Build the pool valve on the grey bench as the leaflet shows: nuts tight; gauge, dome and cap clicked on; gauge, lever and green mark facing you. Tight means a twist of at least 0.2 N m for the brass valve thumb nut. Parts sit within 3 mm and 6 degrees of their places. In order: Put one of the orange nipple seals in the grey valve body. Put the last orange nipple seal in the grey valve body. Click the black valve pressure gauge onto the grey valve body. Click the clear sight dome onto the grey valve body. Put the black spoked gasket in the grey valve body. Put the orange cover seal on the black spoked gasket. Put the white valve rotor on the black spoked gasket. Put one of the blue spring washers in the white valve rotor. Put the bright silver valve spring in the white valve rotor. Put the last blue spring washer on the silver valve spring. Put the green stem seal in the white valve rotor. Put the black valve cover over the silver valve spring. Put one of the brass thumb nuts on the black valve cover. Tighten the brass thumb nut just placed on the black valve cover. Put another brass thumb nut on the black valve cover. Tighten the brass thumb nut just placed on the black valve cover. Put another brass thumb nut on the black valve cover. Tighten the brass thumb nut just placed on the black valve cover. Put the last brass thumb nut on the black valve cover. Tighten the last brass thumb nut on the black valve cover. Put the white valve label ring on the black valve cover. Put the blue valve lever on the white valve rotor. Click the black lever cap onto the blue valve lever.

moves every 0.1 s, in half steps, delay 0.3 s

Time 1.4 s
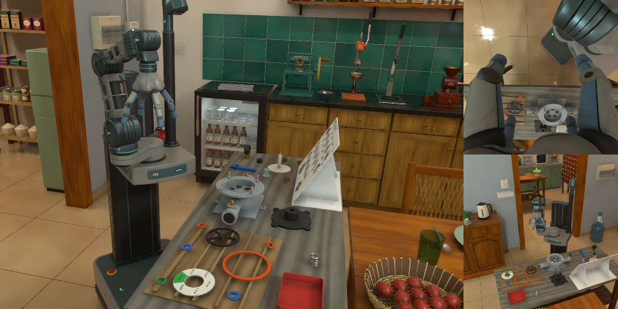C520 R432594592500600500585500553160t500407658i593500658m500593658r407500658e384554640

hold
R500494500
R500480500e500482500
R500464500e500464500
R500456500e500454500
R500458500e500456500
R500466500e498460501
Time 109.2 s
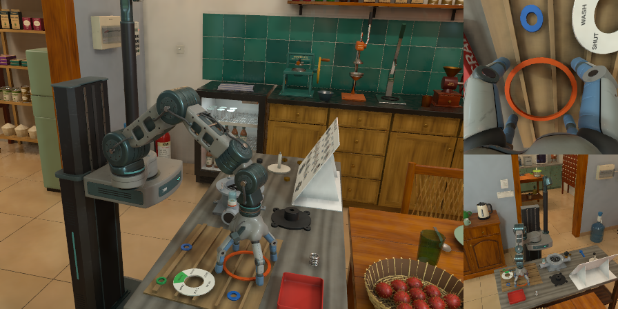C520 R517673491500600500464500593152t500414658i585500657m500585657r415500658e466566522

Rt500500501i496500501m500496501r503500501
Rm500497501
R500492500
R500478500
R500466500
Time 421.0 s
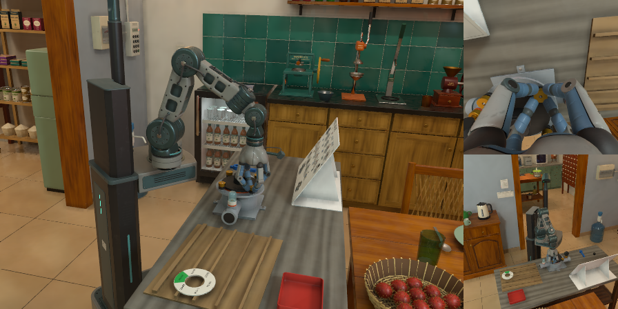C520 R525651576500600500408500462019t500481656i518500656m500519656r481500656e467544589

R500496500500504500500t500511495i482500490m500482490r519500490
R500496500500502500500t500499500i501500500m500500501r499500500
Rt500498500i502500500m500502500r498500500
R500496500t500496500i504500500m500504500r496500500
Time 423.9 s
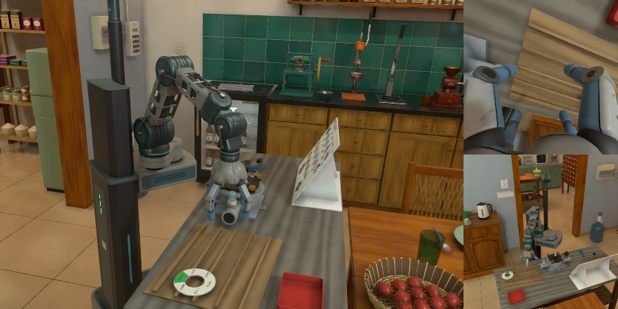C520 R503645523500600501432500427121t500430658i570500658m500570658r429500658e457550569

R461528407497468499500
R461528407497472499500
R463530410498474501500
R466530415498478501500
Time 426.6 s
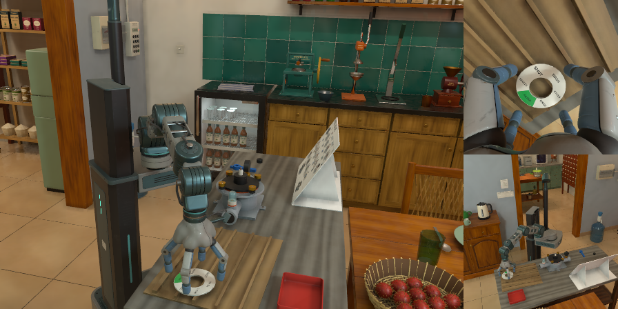C520 R481667472500600500479500402121t500430658i570500658m500570658r429500658e457581537

R500508500
hold
hold
hold
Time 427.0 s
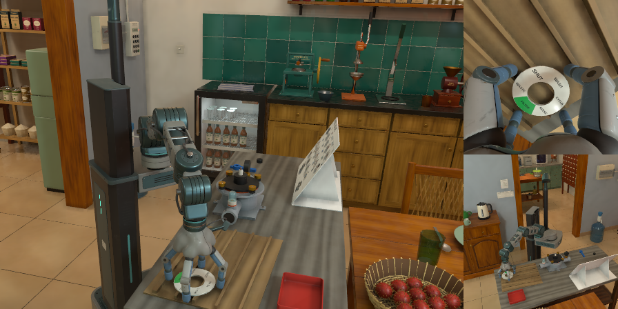C520 R481673471500600500479500402121t500430658i570500658m500570658r429500658e458583535

hold
Rt500512500i490500500m500489500r510500500
hold
Rt500512500i490500500m500489500r510500500
Rt500499500i502500500m500502500r510500500
Rt500503500i497500500m500496500r503500500
Rt500508499i488500499m500487499r510500499
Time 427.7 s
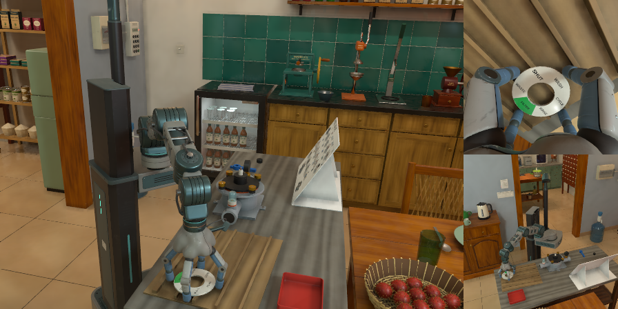C520 R481673471500600500479500402107t500438658i564500658m500564658r435500658e458583535

Rt500514499i478500498m500479498r515500498
Rt500514499i478500498m500478498r518500498
R500490500
R500478500
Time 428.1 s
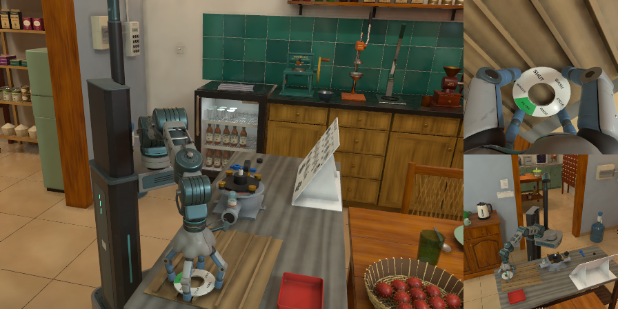C520 R481673471500600500479500402106t500439657i564500658m500564658r438500658e458583535

R500464500m501479498
R500454500m501479498
R500460500502498499500
R500480500
R500496500500500500500
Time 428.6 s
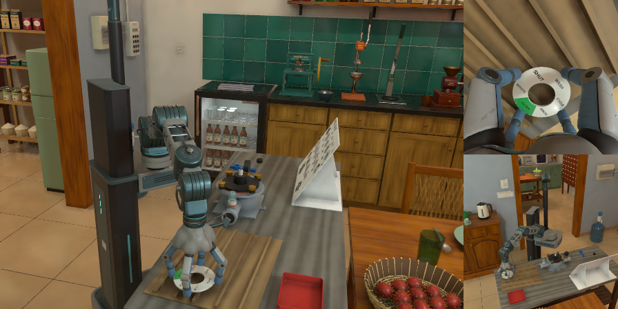C520 R481669471500600500480500402105t500439657i563500658m500563658r439500658e458581536

hold
hold
R502494515m501479498
R508488533m501479498
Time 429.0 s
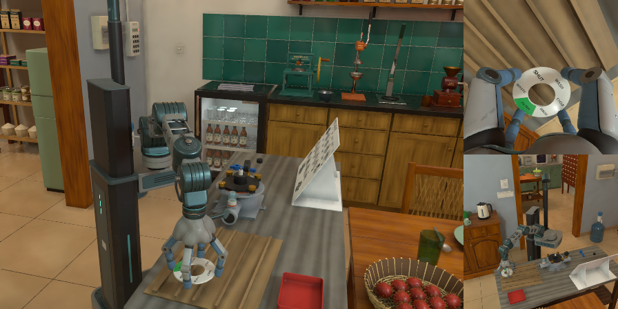C520 R481664471500600500480500402105t500439657i563500658m500563658r439500658e457579537

R517478560m501479498
R523470582m502479498e490438553
R524466595m502479498e488434563
R524464600502498499500m502479498e497430565
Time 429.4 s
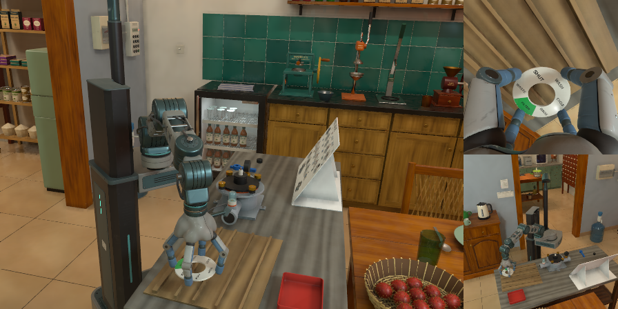C520 R482663475500600500480500402105t500439657i563500658m500563658r439500658e457576539

R529464599m502479498
R530464601503498501500m502479498
R525464601503498501500m502479498
R527464600m502479498
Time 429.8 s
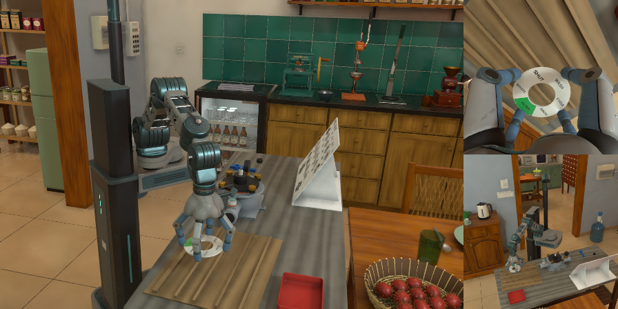C520 R486656493500600499481499402105t500439657i563500658m500563658r439500658e455561552

R530464601503498501500m502479498
R530464601m502479498
R527464600501498502500m502479498
R527466600501496502500m503479498
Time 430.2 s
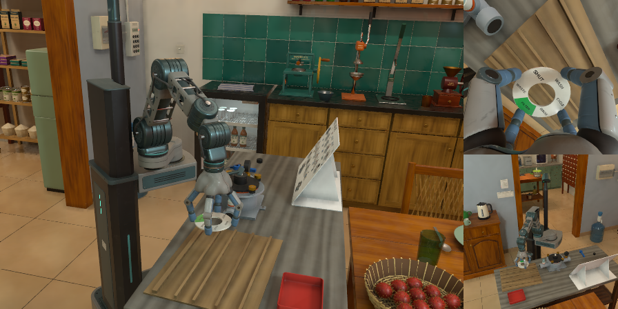C520 R492649514501600499482500402105t500439657i563500658m500563658r439500658e454550566

R528466602m503479498
R527464600m503479498
R529464599502498499500m503479498
R530464601m503479498
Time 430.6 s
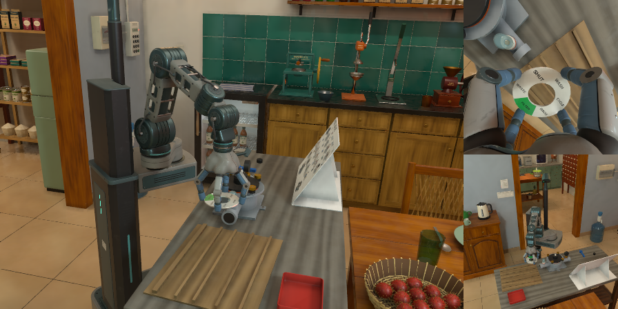C520 R498641536500600499484499401105t500439657i563500658m500563658r439500658e451544580

R530468601503498501500i480501498m503479498
R528472602i480501498m503479498
R528478602503496501500i480501498m503479498r517501498
R529484599i480501498m503479498r517501498e497500507
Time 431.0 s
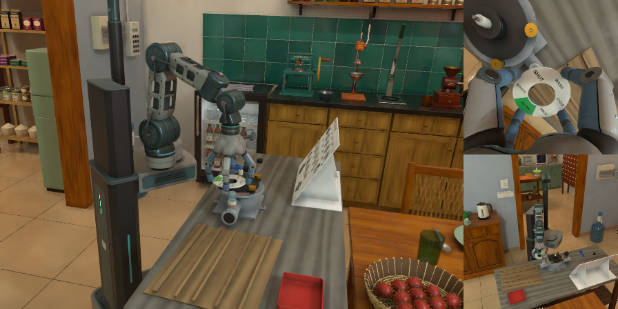C520 R504634557501600499485499401105t500439657i563500658m500563658r439500658e446541591

R525496590i480501498m503479498r517501498
R521510574i479501498m503479498
R519524559i479501498m503479498
R514534547i479501498m503479498r517501499
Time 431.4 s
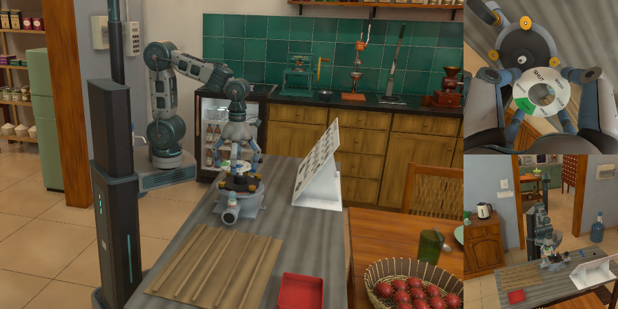C520 R509630576501600499487499401105t500439657i563500658m500563658r439500658e443541595

R508544530500498500500i479501498m503479498r517501499
R503548517i479501498m504479498r517501499
R501538506i479501498m504479498r517501499
R501522502i479501498m504479498
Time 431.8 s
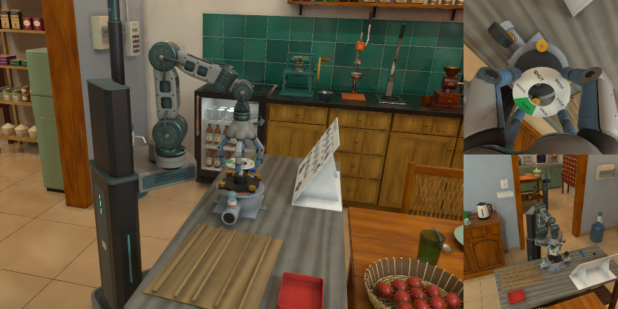C520 R514634591500600500487500401105t500439657i563500658m500563658r439500658e447541595

R500510500502500499500i479501498m504479498
Ri479501498m504479498r517501498
Ri479501498m504479498r517501498
Ri479501498m504479498r517501499
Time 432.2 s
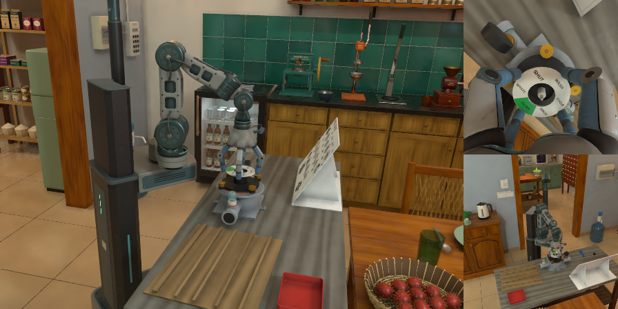C520 R514642594500600500487499401105t500439657i563500658m500563658r439500658e452541595

Ri479501498m504479498r517501499
Ri479501498m504479498r516501499
Ri479501498m504479498r517501499
Ri479501498m504479498r517501499
Ri479501498m504479498r516501499
R500502500i478501498m504479498r516501499
R502506499i478501498m504479498r516501499
R502512499500498500500i478501498m504479498r516501499
R500516500i478501498m504479498r516501499
